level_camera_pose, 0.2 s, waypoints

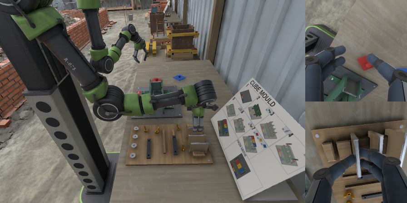R 172 565 531, 0 99 -10, -2 -10 -99, 1, tips 0 -7 144, 12 11 146, -12 11 146. L -115 487 1186, 0 100 0, 88 0 48, 39, tips 0 29 145, 12 -27 147, -12 -28 147. Base. Camera 1500, -3 60 80, 100 6 0
R543641383500599490498490401001t500500500i500500500m500500500 L471622547500600500588500548039t500500500i500500500m500500500 B500500500

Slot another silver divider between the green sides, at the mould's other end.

R543634383500599490498490401000t500528481i500475487m500476487 Lt500501500
